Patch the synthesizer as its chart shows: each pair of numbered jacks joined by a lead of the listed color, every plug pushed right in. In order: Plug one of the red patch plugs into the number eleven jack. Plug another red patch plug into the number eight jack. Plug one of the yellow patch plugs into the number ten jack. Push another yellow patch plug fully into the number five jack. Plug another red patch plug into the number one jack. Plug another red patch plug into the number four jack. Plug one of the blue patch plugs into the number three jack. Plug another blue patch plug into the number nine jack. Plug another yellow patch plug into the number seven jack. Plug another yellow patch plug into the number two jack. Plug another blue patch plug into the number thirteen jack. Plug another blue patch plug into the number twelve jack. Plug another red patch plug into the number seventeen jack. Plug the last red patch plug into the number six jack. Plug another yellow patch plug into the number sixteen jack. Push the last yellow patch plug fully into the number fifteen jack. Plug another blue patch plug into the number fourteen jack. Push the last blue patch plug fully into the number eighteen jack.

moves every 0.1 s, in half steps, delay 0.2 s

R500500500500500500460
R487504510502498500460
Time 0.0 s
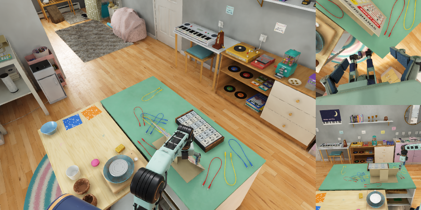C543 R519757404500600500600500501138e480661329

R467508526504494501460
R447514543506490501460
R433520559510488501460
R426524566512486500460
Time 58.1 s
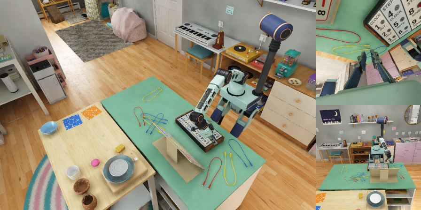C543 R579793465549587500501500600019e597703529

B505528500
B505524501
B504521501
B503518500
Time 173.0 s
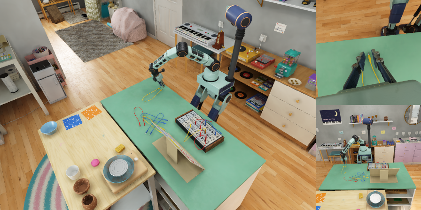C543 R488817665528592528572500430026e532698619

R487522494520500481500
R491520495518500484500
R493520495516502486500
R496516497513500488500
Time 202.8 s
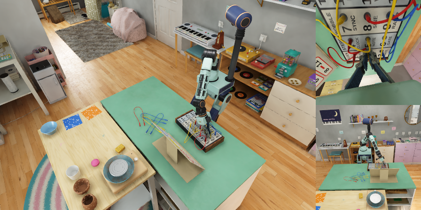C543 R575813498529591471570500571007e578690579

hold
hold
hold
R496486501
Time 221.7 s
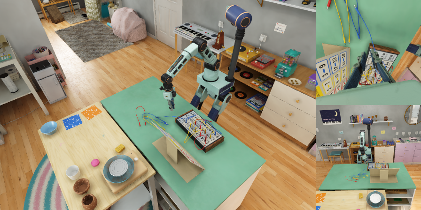C543 R505788553510599495546500589019e562679602

R410516536514492532500
R418536533514492532500
R429558529515492534500
R450578521513492535500
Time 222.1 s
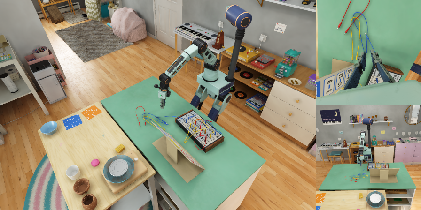C543 R486790561486599506541500591019e562680599

R466586515510492533500
R479582509510492529500
R489570506507494523500
R495554505504496518500
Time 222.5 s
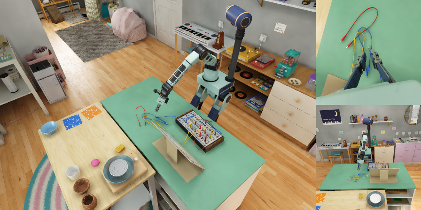C543 R476806566464592514535500594019e563687590

R497536504504496512500
hold
R500504500500500502500
hold
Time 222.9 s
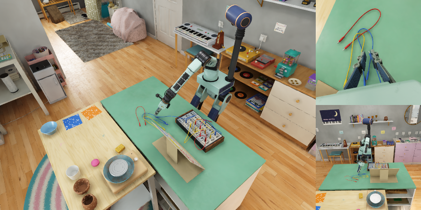C543 R474816566453587516532500595019e568695580

hold
R500500500
R500502500500498502507
R502512502501492506500
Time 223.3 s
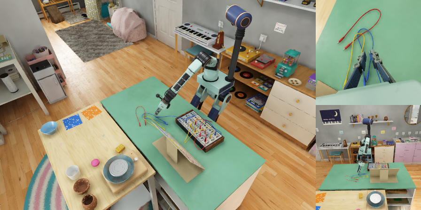C543 R474816566453587516532500595019e568695579

R504524503503484510500
R505532505504478516500
R504534503502478518500
R504532503502480516500
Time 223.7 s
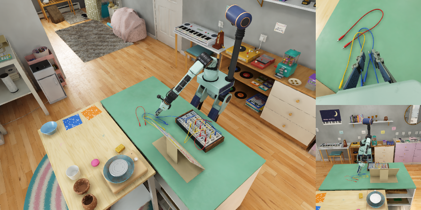C543 R475819567447584513525500597026e570697577

R502526502502482512500
R502526502501488508500
R502526502501492506500
hold
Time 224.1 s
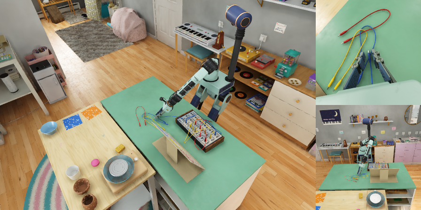C543 R476826567437577506509500600026e579707567

R500510500
hold
hold
R504502499
R508496497
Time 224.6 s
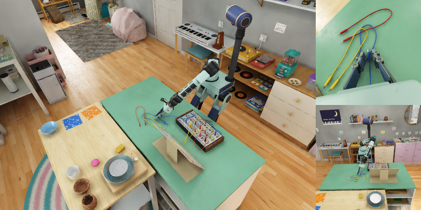C543 R476827567435576505508500600026e581709565

R506494497
hold
R500500500
hold
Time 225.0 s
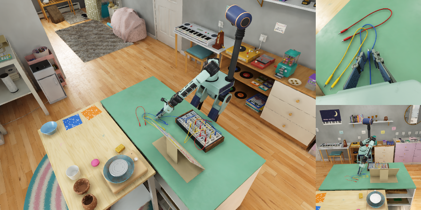C543 R477826567436576505508500600026e582708566

R500500500500500500474
hold
hold
hold
hold
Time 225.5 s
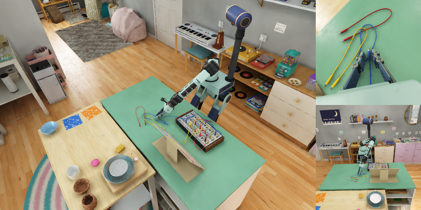C543 R477826567436577505508500600026e582708566

hold
hold
hold
hold
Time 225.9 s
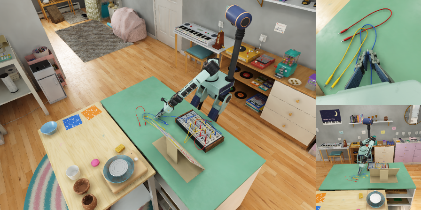C543 R477826567436577505508500600008e582708566

hold
R500496500
R500476500499502496500
R500452500499506492500
R498428500500514482500
R498414498499520474500
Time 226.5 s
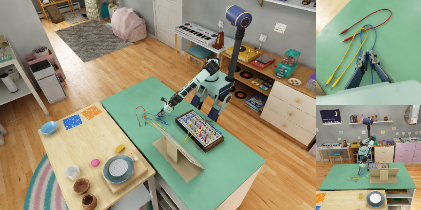C543 R477824567436577505508500600007e581706567

R507406495496522468500
R523406493492522469500
R535406489492522469500
R543418488492522469500
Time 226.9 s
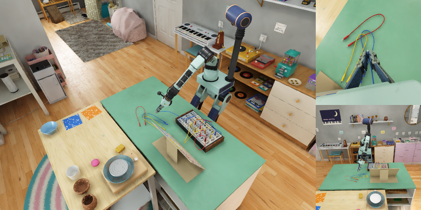C543 R477808567451586511521500598007e571687585

R554428483490524467500
R564440482490524469500
R576458478488524469500
R588474476486524470500
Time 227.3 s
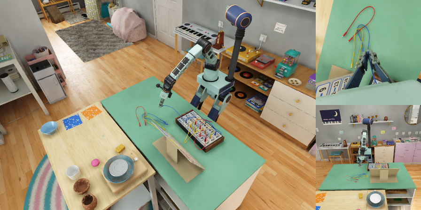C543 R488787564476597510540501592007e570677600

R590490476486522472500
R592498476484524472500
R594504478482524472500
R594504478480524472500
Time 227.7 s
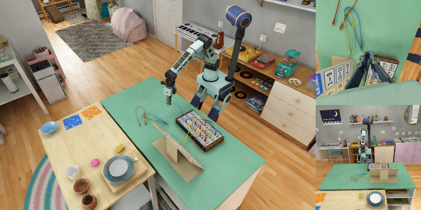C543 R504782559495600503553501585007e572674603

R596504477480524472500
R596504477481522474500
R594506478479522477500
R594506478477524477500
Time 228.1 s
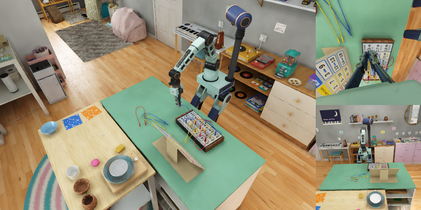C543 R524783553513598488567500574007e575670609

R594512478475524477500
R592524478475524479500
R584544481475524481500
R574562482473522481500
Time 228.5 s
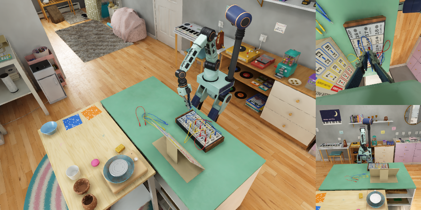C543 R547785547525590465580500559007e579665617

R553572489476520485500
R535576493480518488500
R522564497487512494500
R512550500
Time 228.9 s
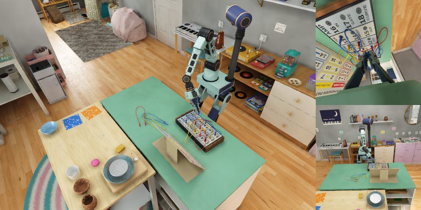C543 R560797544529580447588500547007e574667615

R506528501
hold
hold
hold
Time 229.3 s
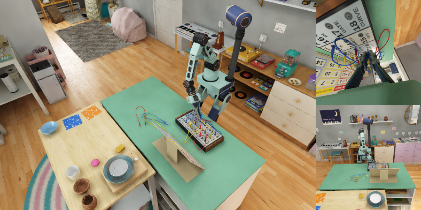C543 R563807543528576441590500543007e565673611

hold
R500502502498500498500
R501504504496500499500
R501508504496500499500
R500510500
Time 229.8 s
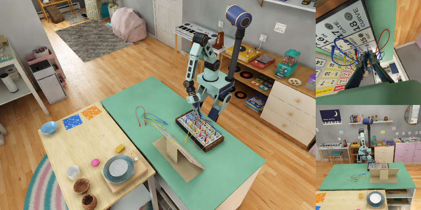C543 R563807543528576441590500543007e565673611

R500512500
R500510500e500506488
R500508500e501506490
R500508500
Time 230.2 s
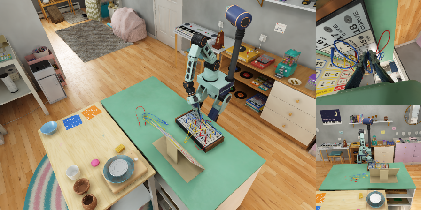C543 R563810544528574439590500543007e563675609

R500508500
R500508500
R500506500
hold
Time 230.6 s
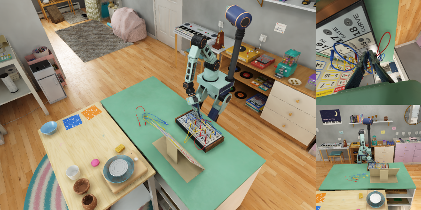C543 R563811544528574439590500543007e562676608

hold
R502502500517500508500
R502502500532500514500
R504500499537500517500
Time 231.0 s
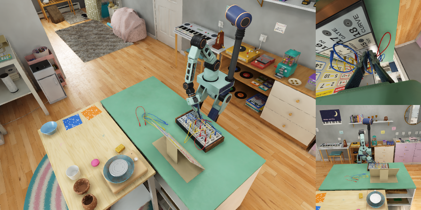C543 R563812544529574439590500543007e561677607

R502502502533500518500
R500506502522500511500
R500508502
R500508502
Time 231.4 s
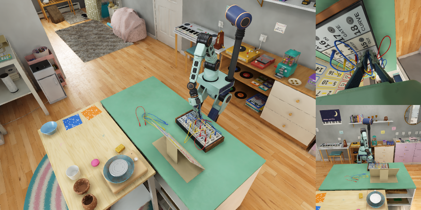C543 R564812543519590460590500543008e575671605

hold
hold
R500514502
R500520502
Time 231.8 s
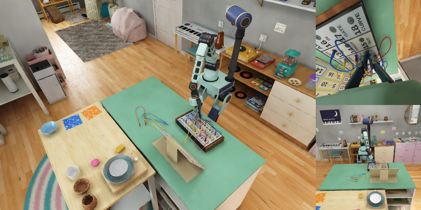C543 R564812543518590461590500543007e575672605

R500524502
R500524502
hold
hold
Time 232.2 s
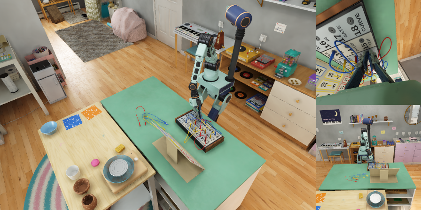C543 R564813543519590460590500543007e574672604

hold
R501510504
R501504504
R501502504
R501498504
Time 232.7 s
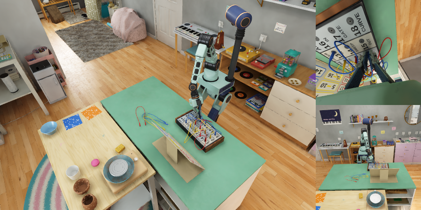C543 R564814543518590461590500543007e574672604

hold
R499496504
hold
hold
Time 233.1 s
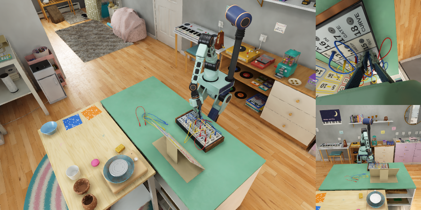C543 R564814543518591462590500543007e575672604

R500496502500500500511
hold
hold
hold
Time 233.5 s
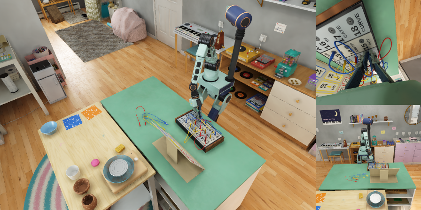C543 R564813543518591462591500543010e575672604

R498496502
R497474506500498500500
R491448511502496502500
R482426514506488503500
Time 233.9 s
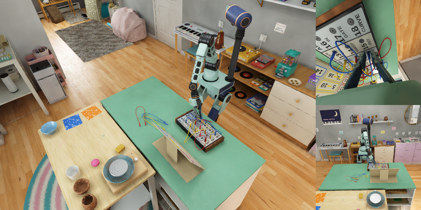C543 R563812544518591462590500543019e575672604

R466416515513480506500
R439430508515476510500
R411450501518474512500
R395466498518472512500
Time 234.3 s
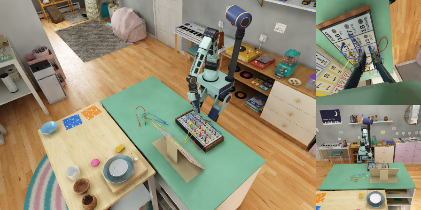C543 R558796547518593469585501552019e584666612

R395478496516472512500
R392486494516472514500
R392494494514472516500
R392498494512472517500
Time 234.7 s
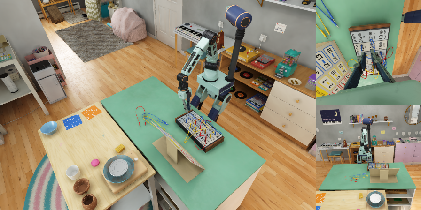C543 R536789547515598484573500569019e580669607

R394498494512472517500
R402498495510474517500
R421500494506472515500
R453498496501446510500
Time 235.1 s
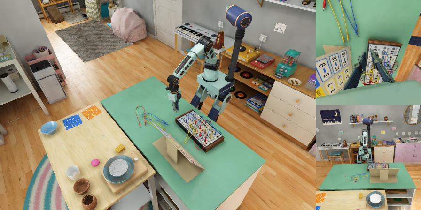C543 R513788546506600497557499582019e572677598

R484500498501414506500
R500500500498398502500
R502500500498398500500
R500498500498398500500
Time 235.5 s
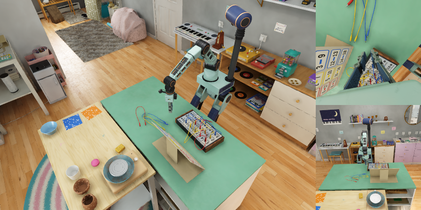C543 R504788546500600500511500599019e566681596

R494498499498402502500
R464500499497430506500
R429500499493462509500
R405500498487474512500
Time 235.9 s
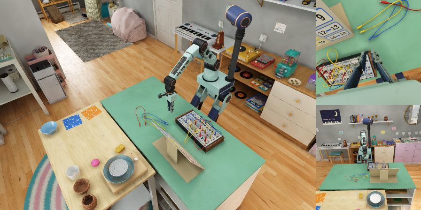C543 R503787546499600499443500582019e563680600

R393498498486474514500
R393498498484474514500
R391500500483474512500
R391504502481474512500
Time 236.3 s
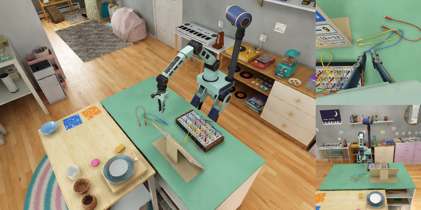C543 R479787546490599489424500565019e551686604

R389512502481472512500
R399528501481474511500
R405546500479474511500
R418568503479474511500
